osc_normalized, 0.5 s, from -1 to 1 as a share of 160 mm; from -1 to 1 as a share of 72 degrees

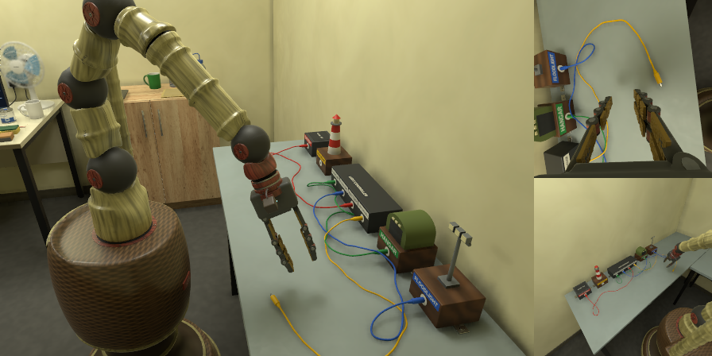R 555 -179 889, 40 -13 -91, -91 -21 -37, 44. Base. Camera 585 -881 1452, -13 88 -46, 99 14 -1

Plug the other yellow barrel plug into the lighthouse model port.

[-0.133, -0.376, -0.054, -0.002, 0.238, 0.235, 0.33, 0.000, 0.000, 0.000]
